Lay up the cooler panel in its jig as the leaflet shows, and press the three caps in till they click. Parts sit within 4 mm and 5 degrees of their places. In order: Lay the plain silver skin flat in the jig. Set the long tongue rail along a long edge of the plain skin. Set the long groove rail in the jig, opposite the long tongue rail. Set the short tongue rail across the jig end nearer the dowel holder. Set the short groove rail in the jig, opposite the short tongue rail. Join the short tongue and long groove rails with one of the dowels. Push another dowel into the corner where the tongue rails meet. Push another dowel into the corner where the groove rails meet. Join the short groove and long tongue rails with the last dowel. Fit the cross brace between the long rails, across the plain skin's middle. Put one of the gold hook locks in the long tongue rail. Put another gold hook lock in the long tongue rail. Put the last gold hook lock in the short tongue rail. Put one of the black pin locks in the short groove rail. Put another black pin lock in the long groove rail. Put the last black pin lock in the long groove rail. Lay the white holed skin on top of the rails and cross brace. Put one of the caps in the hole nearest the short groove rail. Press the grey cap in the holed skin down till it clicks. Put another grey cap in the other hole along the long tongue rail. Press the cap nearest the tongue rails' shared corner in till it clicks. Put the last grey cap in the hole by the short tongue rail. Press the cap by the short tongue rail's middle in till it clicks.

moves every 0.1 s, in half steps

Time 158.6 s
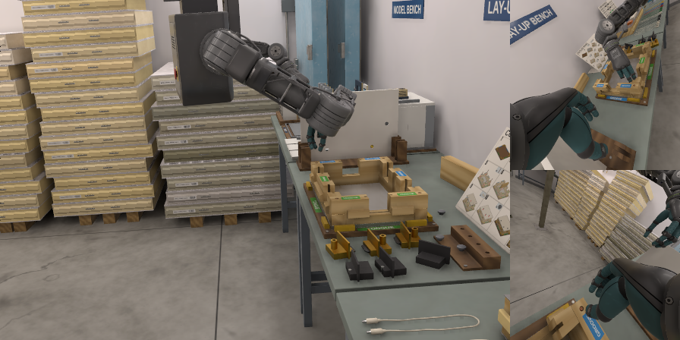C517 R554622700491600502446494584022t515528624i524565625m506566625r490540566e551571595 L543592766499600500422500562053t515487624i523420625m506419626r490460566e441526806

B500500505
B500500515
B500500527
B500500538
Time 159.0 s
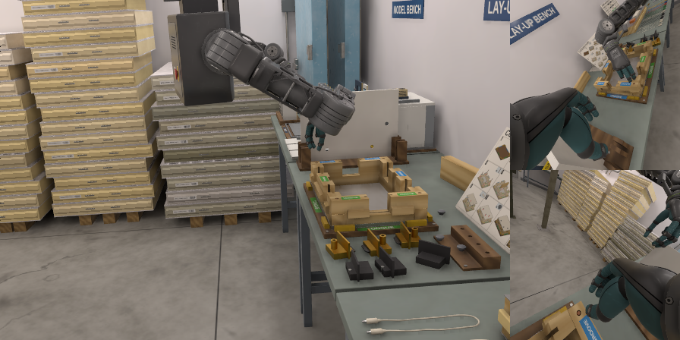C517 R552622704491600502442493581022t515528624i524565625m506566625r490540566e554571599 L539592769499600500419500559053t515487624i523420625m506419626r490460566e435526805

B500500548
B500500556
B500500563
B500500569
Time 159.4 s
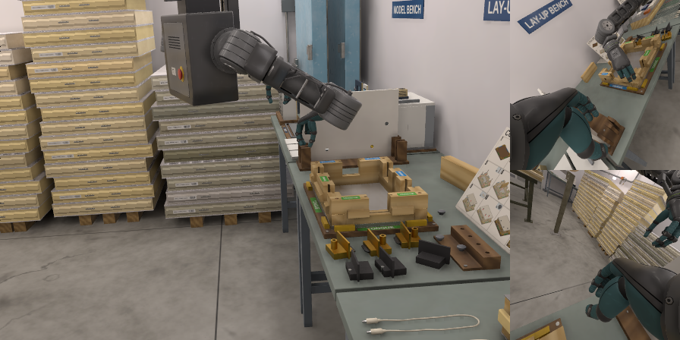C517 R544622718491600500430493571022t515528624i524565625m506566625r490540566e563571615 L520592780499600499411500545053t515487624i523420625m506419626r490460566e412526799

B500500574
B500500578
B500500579
B500500578
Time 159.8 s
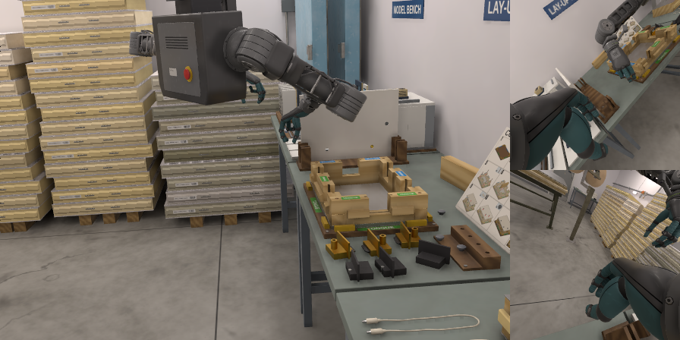C517 R529622736491600498415493553022t515528624i524565625m506566625r490540566e572571640 L492592791500600499403500523053t515487624i523420625m506419626r490460566e382526784

B500500576
B500500573
B500500568
B500500561
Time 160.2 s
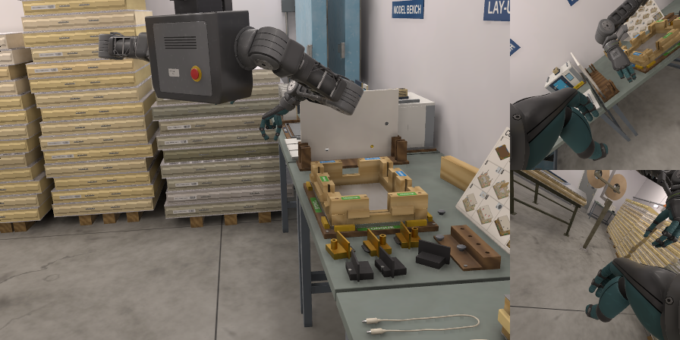C517 R511622750492600496406494533022t515528624i524565625m506566625r490540566e574571665 L463592795500600499400500501053t515487624i523420625m506419626r490460566e358526763

R500500500 B500500553
B500500544
B500500534
B500500524
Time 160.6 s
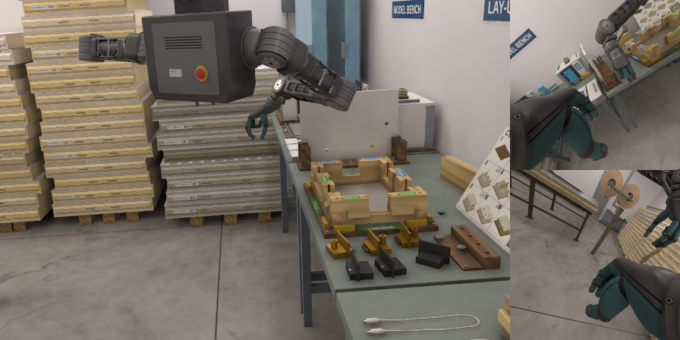C517 R498622756492600495402494519022t515528624i524565625m506566625r490540566e573571681 L444592794500600499401500487053t515487624i523420625m506419626r490460566e345526748

B500500513
hold
hold
hold
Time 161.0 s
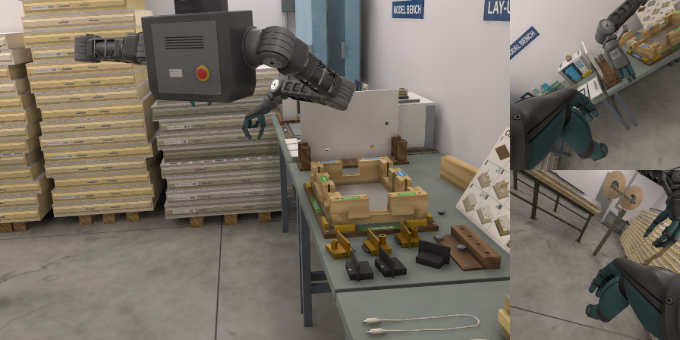C517 R496622757493600495402494517022t515528624i524565625m506566625r490540566e572571683 L441592793500600499401500485053t515487624i523420625m506419626r490460566e343526746

hold
hold
R519500494500508500500t500488500i500512500m500512500
R539502485500516500500t500483500i500517500m500517500
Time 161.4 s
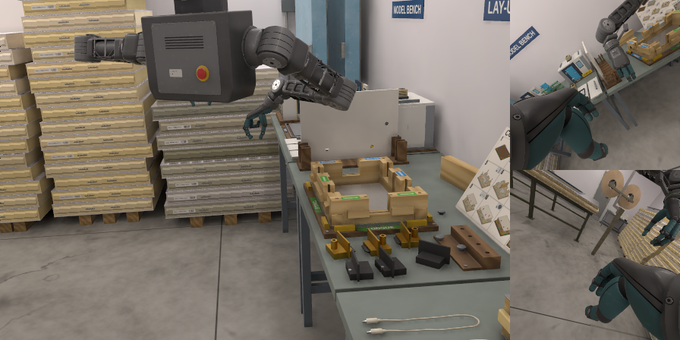C517 R498622756492600495402493519027t515526624i524568626m506568625r490540566e573571682 L441592793500600499401500485053t515487624i523420625m506419626r490460566e343526746

R566506475499526498500
R583506470499534498500
R595506467500540500500
R598506465500542500500
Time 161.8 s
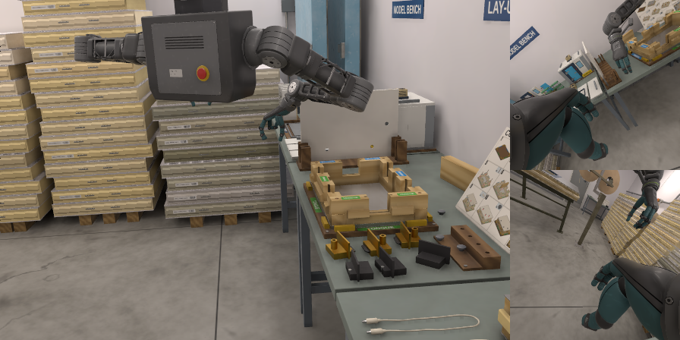C517 R517624749492600497411494546056t515511624i524582625m506582625r490540566e583570666 L441592793500600499401500485053t515487624i523420625m506419626r490460566e343526746

R600506465499542498500
R598506465499542498500e537470411
R598506465500542500500e532466414
R599508463499540498500e525466417
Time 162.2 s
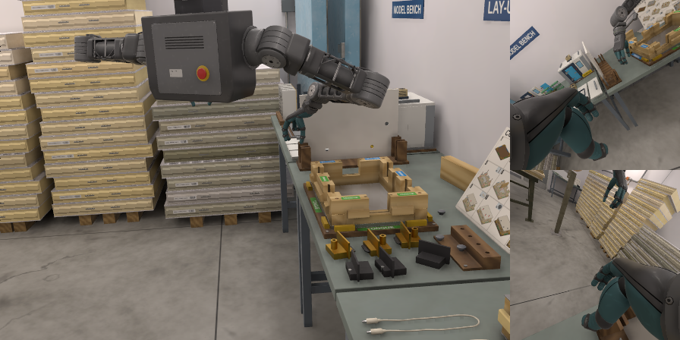C517 R539625742493600499430496572056t515511624i524582625m506583625r490540566e591564646 L441592793500600499401500485053t515487624i523420625m506419626r490460566e343526746

R599508463499540498500e518464422
R598506465501542497500
R598506465501542497500
R598506464500542500500
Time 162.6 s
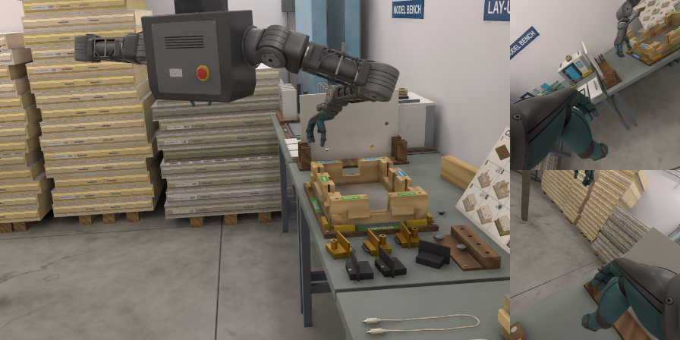C517 R560626734494600501456496590056t515511624i524582625m506583625r490540566e594556630 L441592793500600499401500485053t515487624i523420625m506419626r490460566e343526746

R600506465500542500500
R600506465499540498500
R598506465499540498500
R598506465499542498500
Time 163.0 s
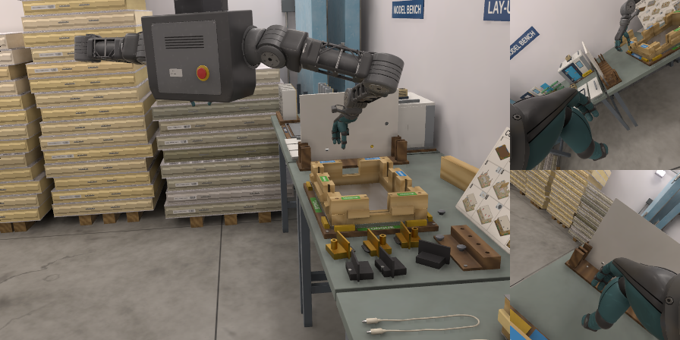C517 R582628726495600502486497599056t515511624i524582625m506583625r490540566e595549619 L441592793500600499401500485053t515487624i523420625m506419626r490460566e343526746

R599506463499542498500
R599506463499542498500
R598506465497542499500
R598506465498542501500
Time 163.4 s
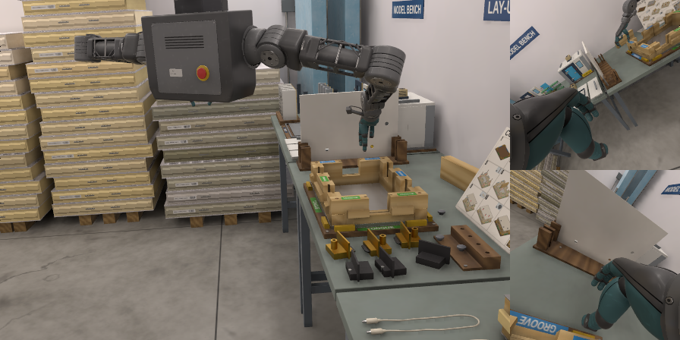C517 R604629719496600502518499598056t515511624i524582625m506583625r490540566e594543613 L441592793500600499401500485053t515487624i523420625m506419626r490460566e343526746

R598506465499542498500
R599506463499542498500
R598506465499540498500
R599506467499540498500
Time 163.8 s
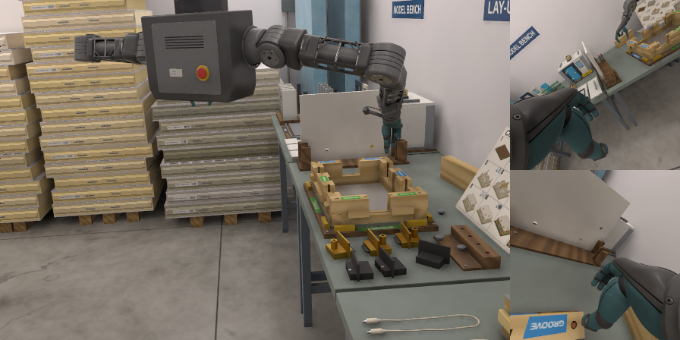C517 R626630711498600502547499588056t515511624i524582625m506583625r490540566e594541611 L441592793500600499401500485053t515487624i523420625m506419626r490460566e343526746

R598506465497542499500
R598506464497542499500
R598506465499542498500
R598506465499542498500
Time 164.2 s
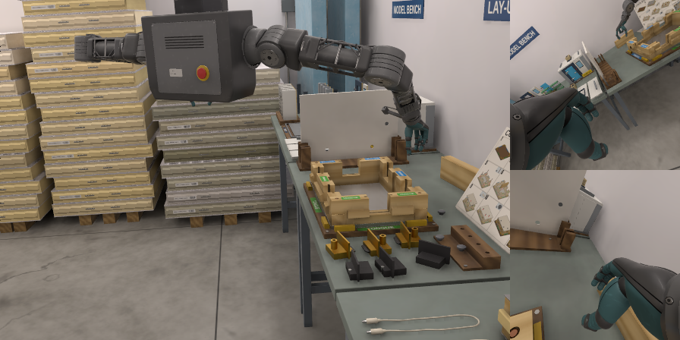C517 R647632703499600502572500569056t515511624i524582625m506583625r490540566e594543612 L441592793500600499401500485053t515487624i523420625m506419626r490460566e343526746

R598506465498542501500e507512525
R598506465497542499500e507516532
R601502466499542498500e504526533
R597506466499540498500
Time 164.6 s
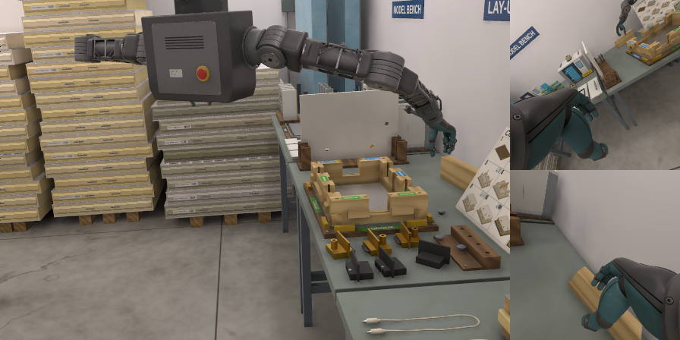C517 R669633696498600501590501543056t515511624i524582625m506583625r490540566e595547618 L441592793500600499401500485053t515487624i523420625m506419626r490460566e343526746

R595506467497540499500
R587506470497536499500
R559510480499524498500
R528516490499512498500
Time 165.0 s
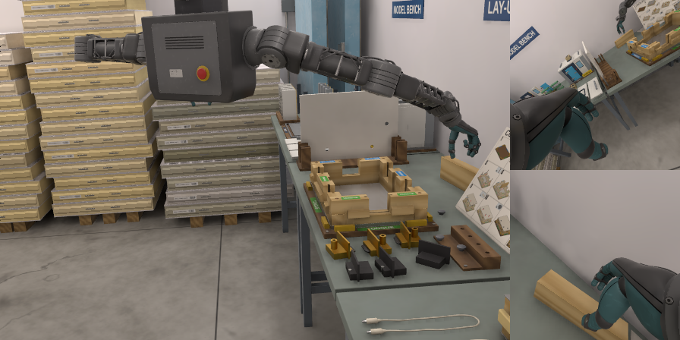C517 R684635690498600501598501522056t515511624i524582625m506583625r490540566e595554629 L442592793500600499401500485053t515487624i523420625m506419626r490460566e343526746

R511516495499506498500
R506510499
R504504500
hold
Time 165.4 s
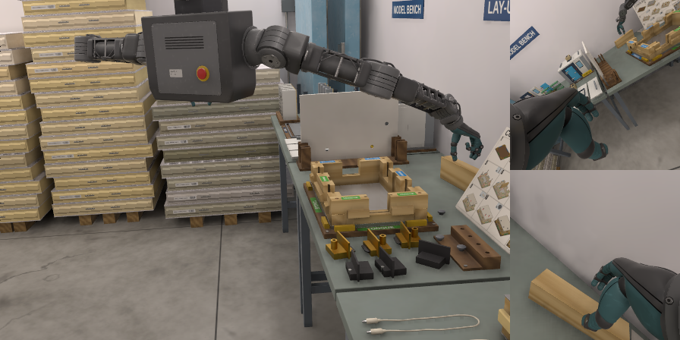C517 R686637690499600501598501520056t515511624i524582625m506583625r490540566e595556632 L441592793500600499401500485053t515487624i523420625m506419626r490460566e343526746

R500502500
hold
hold
hold
R497512499
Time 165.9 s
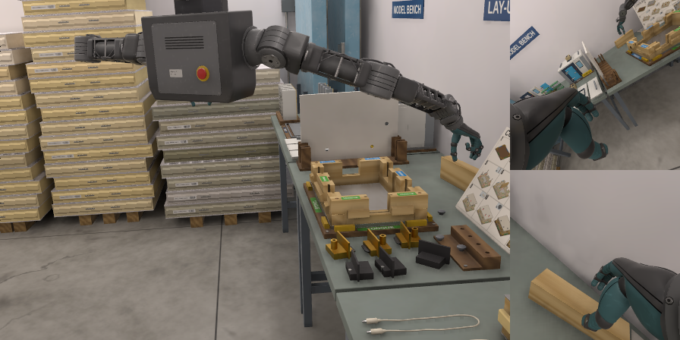C517 R686637690499600501598501520056t515511624i524582625m506583625r490540566e595556632 L441592793500600499401500485053t515487624i523420625m506419626r490460566e343526746

R497524499497502499500
R496534500
R498536501
R500532500
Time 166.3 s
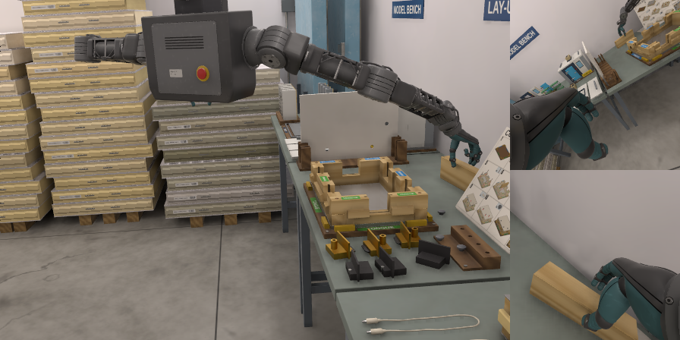C517 R685643690499600500598501519056t515511624i524582625m506583625r490540566e594559636 L441592793500600499401500485053t515487624i523420625m506419626r490460566e343526746

R502520499t500506500i500495500m500495500
R500510500
R500506500t500501500i500499500m500499500
Rt501509499i499496500m500496499r500500499
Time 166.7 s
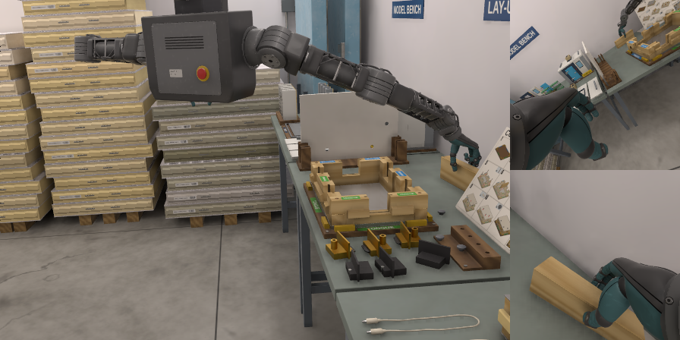C517 R685647689500600500598500519048t515516624i524578625m506579625r490540566e593561638 L441592793500600499401500485053t515487624i523420625m506419626r490460566e343526746

R500502500t500499500i500499500m500499500r500500501
Rt501508499i500495499m500495499r500500499
Rt501520496i499488498m500489498r500501498
Rt503536489i498481496m500482495r500500497
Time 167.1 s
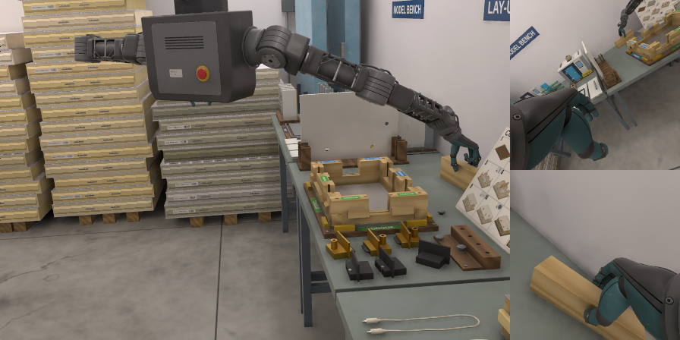C517 R685647689500600500598501519035t516523623i523573625m506573624r490540565e593561638 L441592793500600499401500485053t515487624i523420625m506419626r490460566e343526746

Rt504537485i498481495m499482493r500500497
Rt504539484i498479494m499480493r500500497
Ri498478494r500500497
Rr500500497
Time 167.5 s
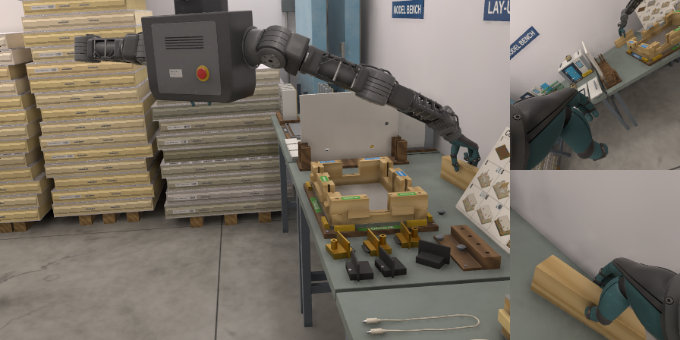C517 R685647689500600500598501519031t515524624i523571625m506571624r490541561e593561638 L441592793500600499401500485053t515487624i523420625m506419626r490460566e343526746

Rt504539483i498479494r500501497
hold
hold
R500490500r500501498
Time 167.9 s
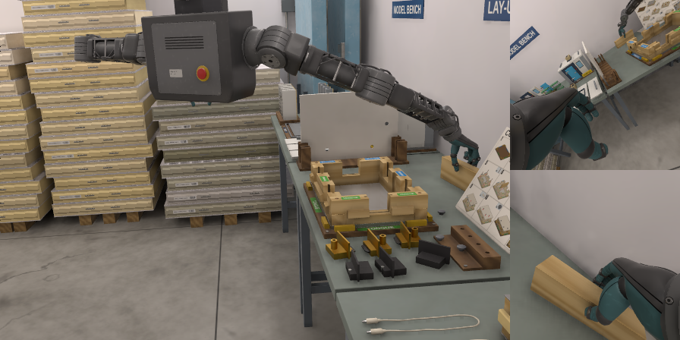C517 R685647689500600500598500519031t515524624i523571625m506571625r490541558e593561638 L441592793500600499401500485053t515487624i523420625m506419626r490460566e343526746

R500478500
R503462501
R503448501
R500434500
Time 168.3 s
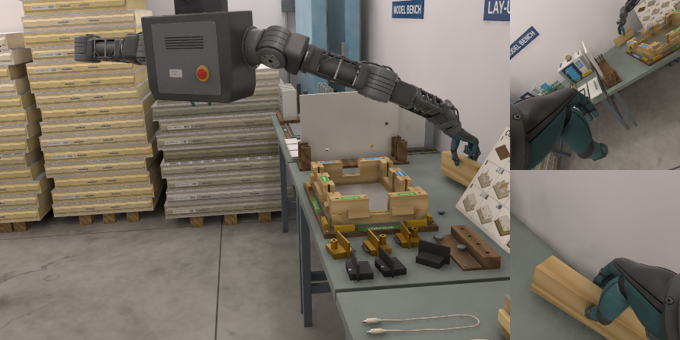C517 R685640690500600499598500519031t515524624i523571625m506571625r490542556e595557633 L441592793500600499401500485053t515487624i523420625m506419626r490460566e343526746

R497428497501498502500
R489426496501494502500
R479428492500490500500
R460432485500484500500
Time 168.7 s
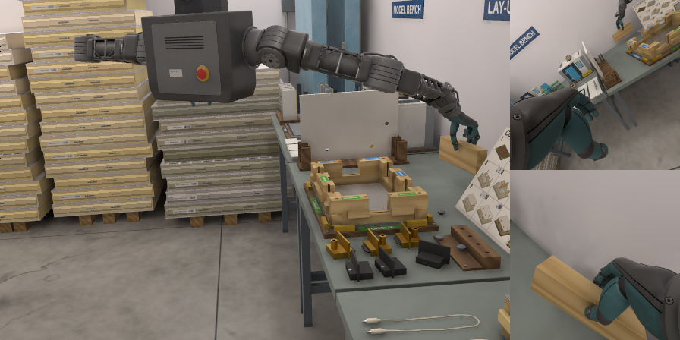C517 R682625689500600500597500523031t515524624i523571625m506571625r490542556e596549623 L441592793500600499401500485053t515487624i523420625m506419626r490460566e343526746

R443440479501476502500
R424454472501468502500
R409470468501462502500
R401484465501458502500
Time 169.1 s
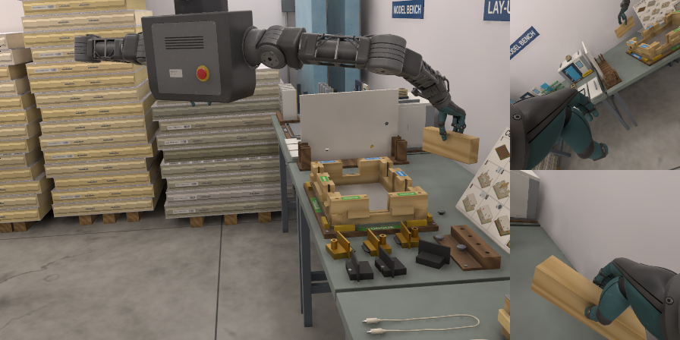C517 R669615684500600500591500541031t515524624i523571625m506571625r490542556e593532606 L441592793500600499401500485053t515487624i523420625m506419626r490460566e343526746

R401492463501458502500
R401498463501458502500e469426455
R399498464501458502500
R400496466501458502500
